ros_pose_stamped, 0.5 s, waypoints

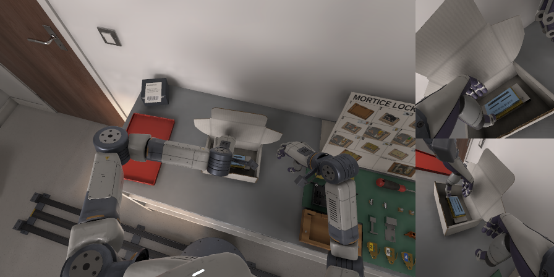R 490 -194 152, -2 8 -100, 78 63 4, 42, tips 15 20 124, 21 76 125, 4 77 125, -13 77 122, -27 79 109. L 504 16 104, 2 -1 -100, -100 0 -2, 53, tips 16 -13 125, 21 -80 126, 4 -80 125, -12 -81 122, -27 -82 109. Base. Camera 162 -5 946, 42 12 -90, 20 -98 -4
right_pose: {position: {x: 0.4896, y: -0.1942, z: 0.1521}, orientation: {x: -0.428, y: -0.903, z: -0.034, w: 0.025}}
right_gripper: {position: 0.0417}
right_thumb: {thumb_x: 0.0153, thumb_y: 0.0199, thumb_z: 0.1240}
right_index: {index_x: 0.0213, index_y: 0.0763, index_z: 0.1252}
right_middle: {middle_x: 0.0036, middle_y: 0.0769, middle_z: 0.1250}
right_ring: {ring_x: -0.0128, ring_y: 0.0768, ring_z: 0.1217}
right_little: {little_x: -0.0270, little_y: 0.0791, little_z: 0.1094}
left_pose: {position: {x: 0.5038, y: 0.0157, z: 0.1044}, orientation: {x: -0.706, y: 0.708, z: -0.011, w: 0.002}}
left_gripper: {position: 0.0525}
left_thumb: {thumb_x: 0.0155, thumb_y: -0.0129, thumb_z: 0.1246}
left_index: {index_x: 0.0212, index_y: -0.0804, index_z: 0.1257}
left_middle: {middle_x: 0.0040, middle_y: -0.0804, middle_z: 0.1255}
left_ring: {ring_x: -0.0123, ring_y: -0.0805, ring_z: 0.1219}
left_little: {little_x: -0.0275, little_y: -0.0823, little_z: 0.1095}
base: {forward: 0.0000, left: 0.0000, turn_left: 0.000}

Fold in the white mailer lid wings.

right_pose: {position: {x: 0.5547, y: -0.2077, z: 0.1785}, orientation: {x: -0.580, y: -0.785, z: -0.176, w: 0.131}}
right_gripper: {position: 0.0292}
right_thumb: {thumb_x: 0.0150, thumb_y: 0.0264, thumb_z: 0.1234}
right_index: {index_x: 0.0213, index_y: 0.0694, index_z: 0.1252}
right_middle: {middle_x: 0.0036, middle_y: 0.0712, middle_z: 0.1250}
right_ring: {ring_x: -0.0128, ring_y: 0.0707, ring_z: 0.1217}
right_little: {little_x: -0.0277, little_y: 0.0735, little_z: 0.1094}
left_pose: {position: {x: 0.4957, y: 0.1349, z: 0.1416}, orientation: {x: -0.690, y: 0.709, z: -0.148, w: 0.015}}
left_gripper: {position: 0.0489}
left_thumb: {thumb_x: 0.0155, thumb_y: -0.0162, thumb_z: 0.1241}
left_index: {index_x: 0.0212, index_y: -0.0781, index_z: 0.1252}
left_middle: {middle_x: 0.0040, middle_y: -0.0786, middle_z: 0.1250}
left_ring: {ring_x: -0.0123, ring_y: -0.0786, ring_z: 0.1219}
left_little: {little_x: -0.0275, little_y: -0.0803, little_z: 0.1095}
base: {forward: 0.0000, left: 0.0001, turn_left: 0.000}
